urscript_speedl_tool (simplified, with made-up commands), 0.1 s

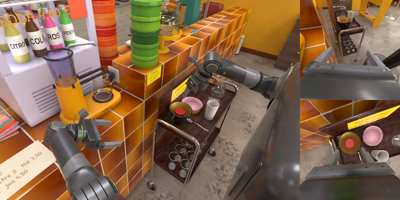R 215 506 702, -21 93 29, 78 -2 63, 68. L -128 558 476, 78 46 43, 48 3 -88, 110. Camera 1472, 3 62 78, 100 -4 0

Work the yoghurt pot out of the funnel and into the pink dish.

right: speedl(in_tool([-0.052, -0.013, 0.148, -0.02, -0.08, 0.22]), a=5)
right: rq_move(98)
left: speedl(in_tool([0.040, -0.009, 0.050, -0.30, -0.02, 0.03]), a=5)
left: rq_move(0)
